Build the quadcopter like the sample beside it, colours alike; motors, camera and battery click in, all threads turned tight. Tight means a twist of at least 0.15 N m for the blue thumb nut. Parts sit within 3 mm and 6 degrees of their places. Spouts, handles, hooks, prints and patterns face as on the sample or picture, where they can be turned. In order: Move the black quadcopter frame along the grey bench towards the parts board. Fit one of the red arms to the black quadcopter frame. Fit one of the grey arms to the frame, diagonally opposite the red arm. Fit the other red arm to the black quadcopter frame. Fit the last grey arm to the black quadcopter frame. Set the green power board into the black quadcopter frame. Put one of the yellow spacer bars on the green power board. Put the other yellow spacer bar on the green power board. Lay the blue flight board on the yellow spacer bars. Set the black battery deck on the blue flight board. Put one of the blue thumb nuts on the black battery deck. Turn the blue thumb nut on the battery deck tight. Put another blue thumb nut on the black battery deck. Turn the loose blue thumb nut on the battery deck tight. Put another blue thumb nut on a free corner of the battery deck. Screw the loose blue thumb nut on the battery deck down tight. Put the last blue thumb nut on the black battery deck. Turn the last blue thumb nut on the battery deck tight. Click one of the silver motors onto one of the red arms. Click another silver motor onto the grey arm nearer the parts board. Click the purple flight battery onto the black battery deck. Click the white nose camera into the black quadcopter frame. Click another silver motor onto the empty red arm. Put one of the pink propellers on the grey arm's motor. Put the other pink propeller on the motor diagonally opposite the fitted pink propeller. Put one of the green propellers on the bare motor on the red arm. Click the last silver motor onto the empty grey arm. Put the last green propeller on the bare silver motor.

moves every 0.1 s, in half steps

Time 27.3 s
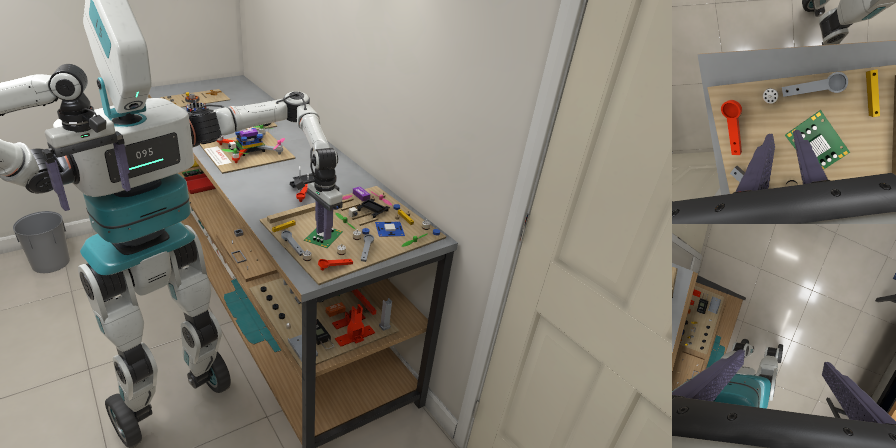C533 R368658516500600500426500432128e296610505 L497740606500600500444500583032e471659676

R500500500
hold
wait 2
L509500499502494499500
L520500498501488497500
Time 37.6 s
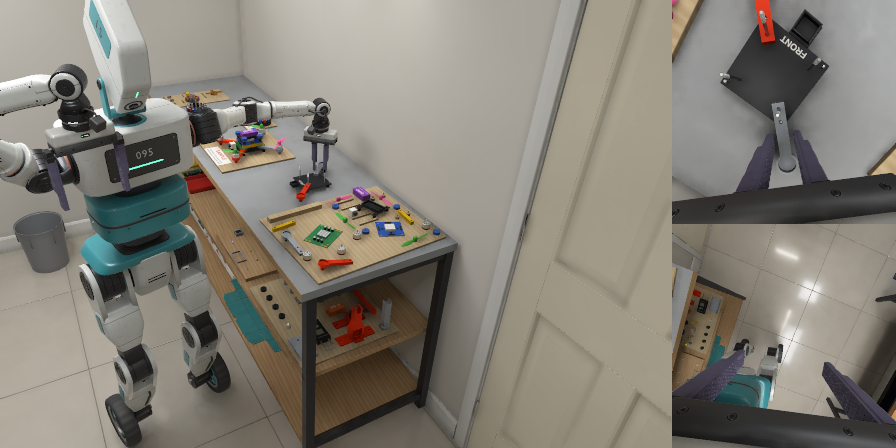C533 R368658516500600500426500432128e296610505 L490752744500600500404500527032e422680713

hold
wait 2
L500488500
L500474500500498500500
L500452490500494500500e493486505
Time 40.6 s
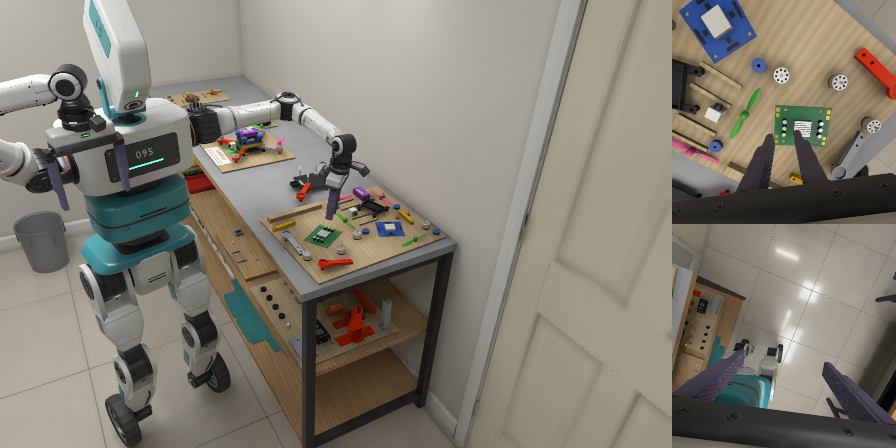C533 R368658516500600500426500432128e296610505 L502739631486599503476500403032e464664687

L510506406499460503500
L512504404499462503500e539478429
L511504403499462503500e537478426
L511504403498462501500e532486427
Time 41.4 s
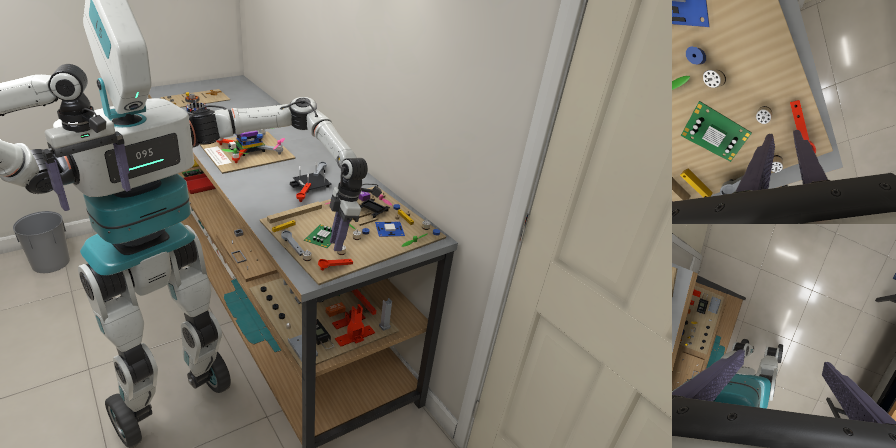C533 R368658516500600500426500432128e296610505 L507741590483598494532500405032e479658656

L505502458498484501500
L503502476498490501500
L501502487
L501500494
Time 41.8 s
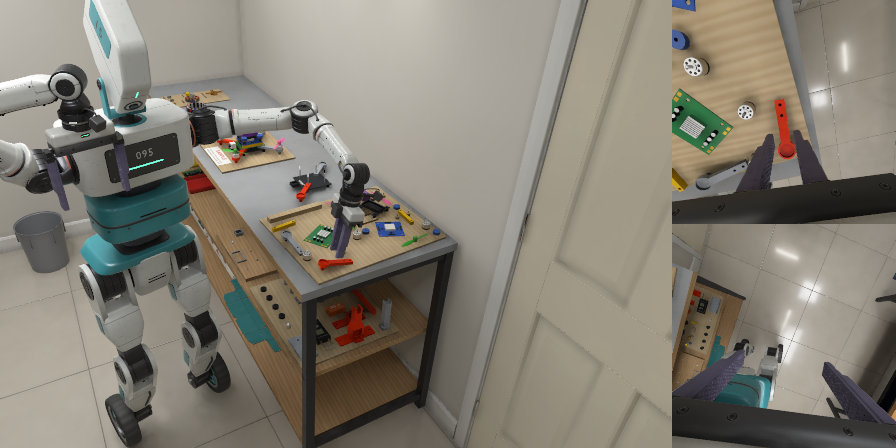C533 R368658516500600500426500432128e296610505 L507741584482598493540500408032e479658650

hold
hold
L499508503
L498518501
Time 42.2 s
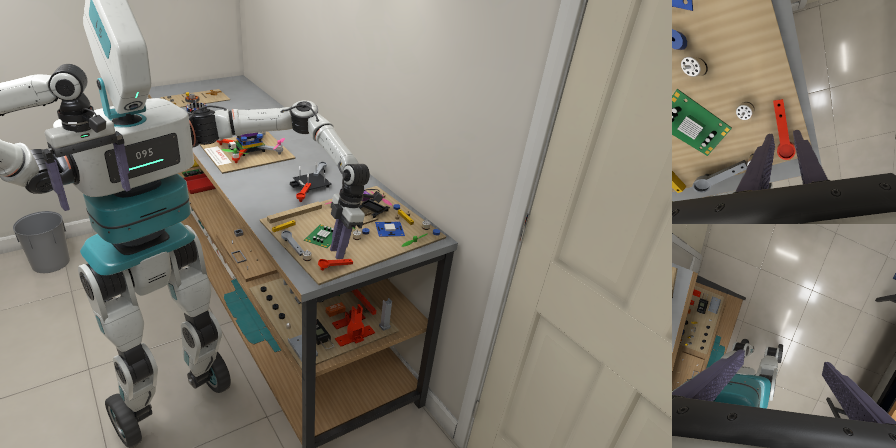C533 R368658516500600500426500432128e296610505 L508742584482598492540500408032e480658650

L496530501
L494538499
L494536499
L496526498
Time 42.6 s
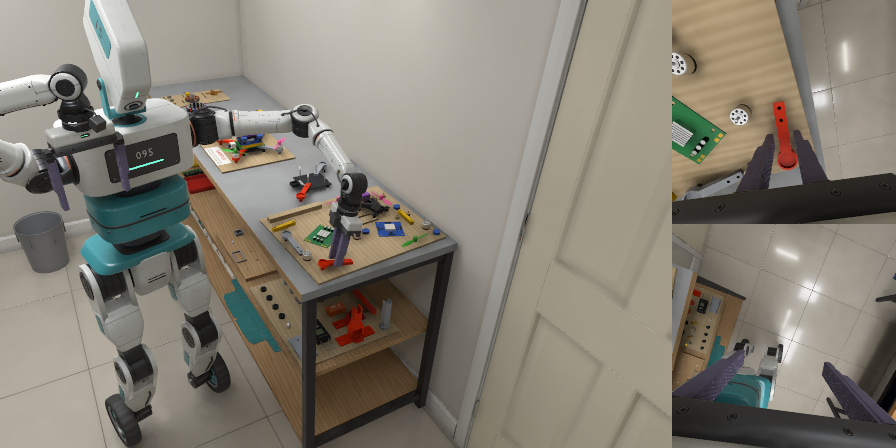C533 R368658516500600500426500432128e296610505 L506750584482598492540500408032e480661649

L496516498
L499508498
hold
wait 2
L500500500500498500468
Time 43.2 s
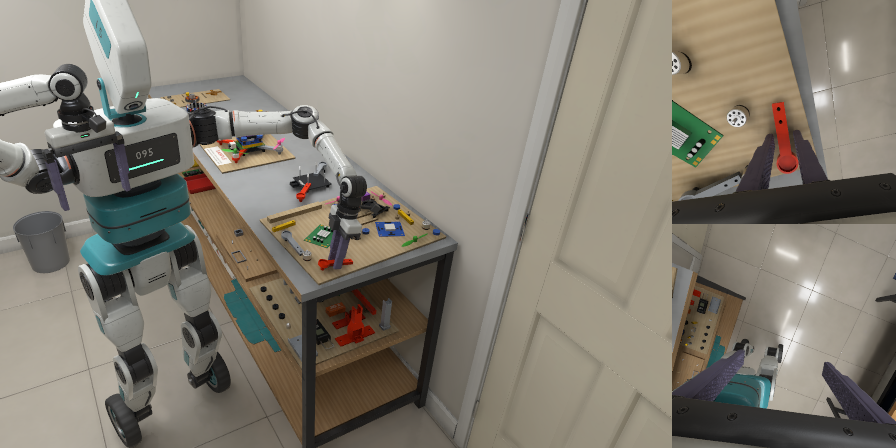C533 R368658516500600500426500432128e296610505 L506751583482598492540500408032e480662649

hold
hold
hold
hold
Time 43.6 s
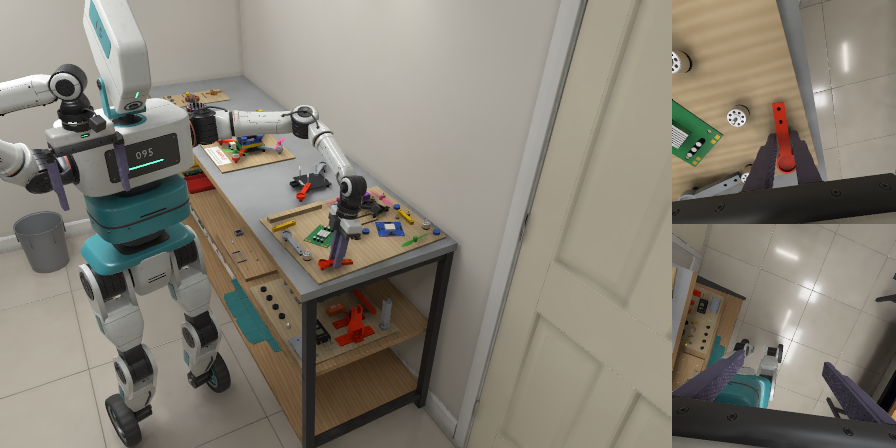C533 R368658516500600500426500432128e296610505 L506751583482598492541500409017e480662649

hold
hold
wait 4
Le502518506
Re500498500 Le500532510
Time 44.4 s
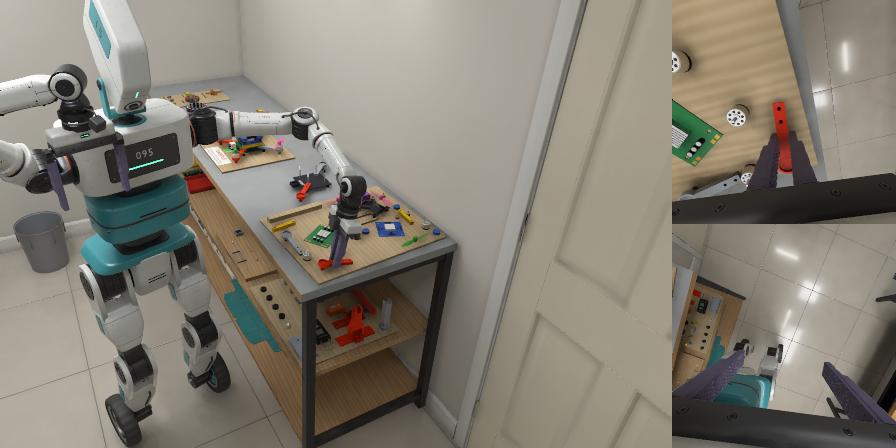C533 R368658516500600500426500432128e296610505 L506751583482598492540500409017e480663649

Le498534508
Le497532509
Le498532504
Le496530505
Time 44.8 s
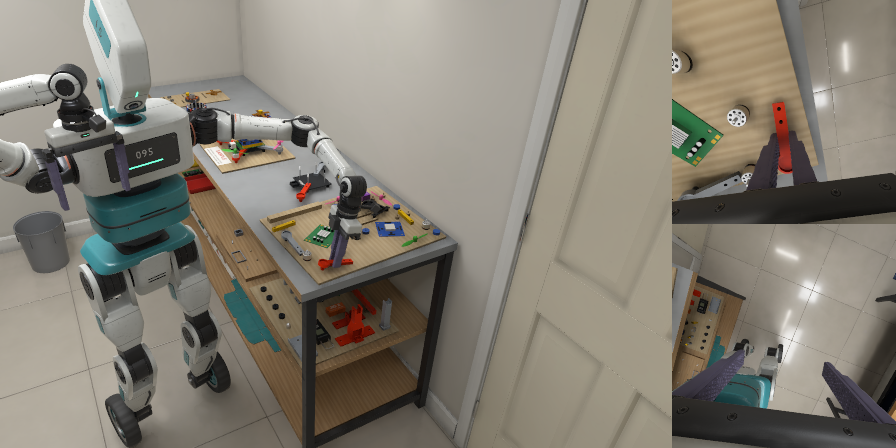C533 R368658516500600500426500432128e296610505 L506751583482598492541500409017e479670651

Le497532502
Le495532503
Le494534502
Le494532499
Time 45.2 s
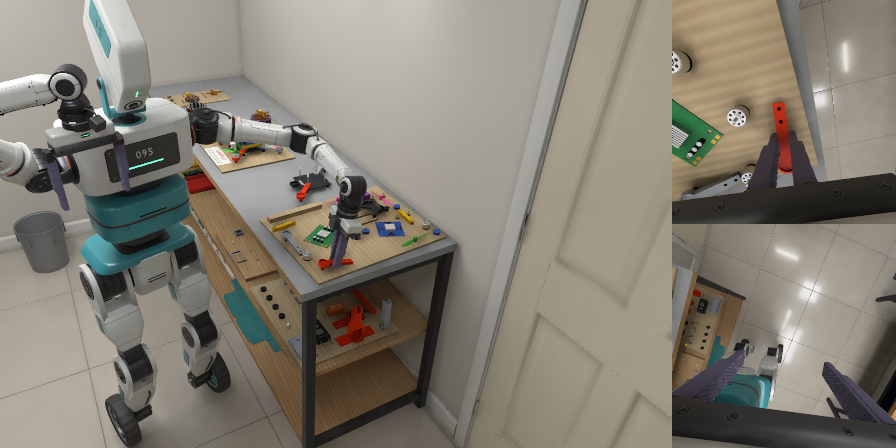C533 R368658516500600500426500432128e296610505 L506751583482598492541500409017e478677652

Le495532496
Le493532497
Le492534496
L497498499e493532493
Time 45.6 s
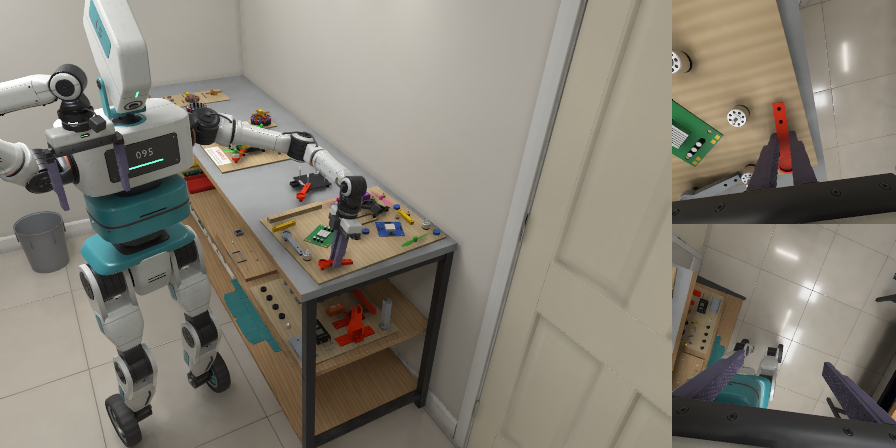C533 R368658516500600500426500432128e296610505 L506751583482598492541500409017e477684651

L498490501
L499476503
L498452511500502500500
L490440528500504500500
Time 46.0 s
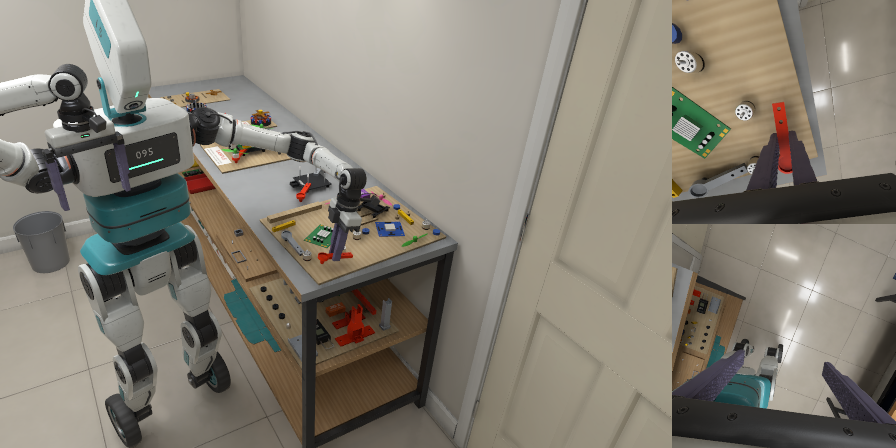C533 R368658516500600500426500432128e296610505 L506744585483598492540500408017e476685652

L479452561502510499500
L469474592502514499500
L465488604501514497500
L465492607501514497500
